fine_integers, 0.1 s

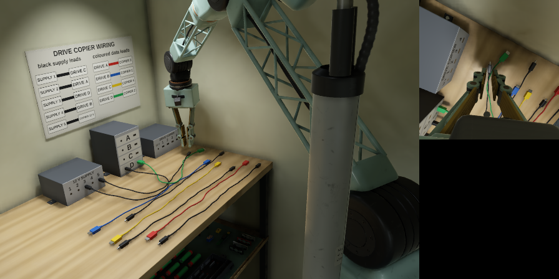R 947 -56 68, 5 -5 -100, -74 -68 0, 16. Base. Camera -292 537 613, 81 -46 -37, -51 -86 -5
94666,-5581,6778,28499,-12488,1019,1611,0,0,0

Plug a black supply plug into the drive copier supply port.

94707,-5553,6429,28529,-12422,1023,1608,8,2,4
